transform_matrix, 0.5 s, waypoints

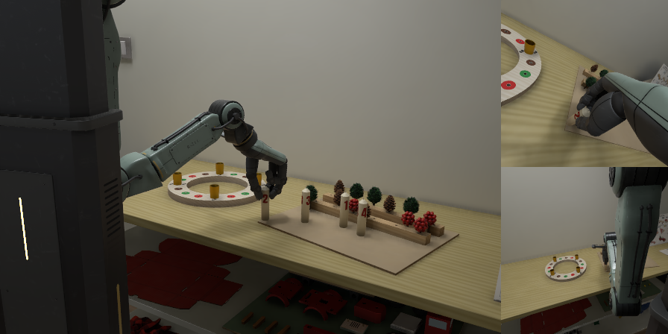R 432 -258 85, 3 -2 -100, 73 -68 4, 13, tips 19 38 148, 31 70 150, 8 71 150, -13 48 78. Base. Camera -813 -559 506, 93 26 -26, 27 -96 1
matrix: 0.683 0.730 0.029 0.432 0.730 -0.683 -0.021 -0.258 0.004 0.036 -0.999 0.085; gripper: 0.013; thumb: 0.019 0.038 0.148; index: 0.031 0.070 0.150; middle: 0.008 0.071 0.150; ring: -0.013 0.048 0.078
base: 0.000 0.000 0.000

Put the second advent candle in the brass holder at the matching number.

matrix: 0.683 0.730 0.029 0.432 0.730 -0.683 -0.021 -0.258 0.004 0.036 -0.999 0.095; gripper: 0.000; thumb: 0.021 0.058 0.142; index: 0.029 0.060 0.147; middle: 0.008 0.061 0.146; ring: -0.013 0.049 0.072
